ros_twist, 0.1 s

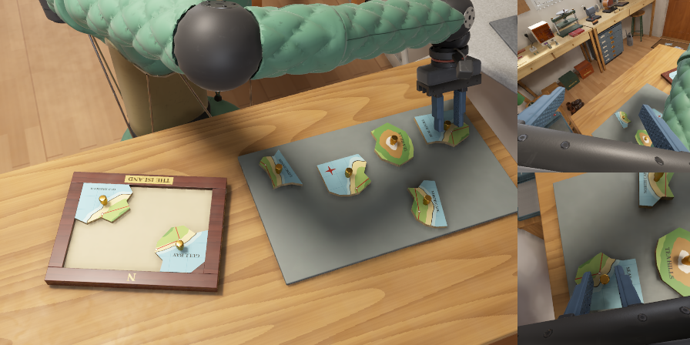R 701 249 38, 49 -15 -86, -30 -96 0, 32. L 717 248 461, 58 -67 -46, -81 -42 -40, 110. Camera 1066 -466 913, -46 32 -83, 57 82 0

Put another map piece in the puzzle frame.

right_twist: {linear: {x: 0.007, y: -0.004, z: -0.005}, angular: {x: 0.00, y: 0.00, z: 0.00}}
right_gripper: {position: 0.000}
left_twist: {linear: {x: 0.000, y: 0.000, z: 0.000}, angular: {x: 0.00, y: 0.00, z: 0.00}}
left_gripper: {position: 0.110}
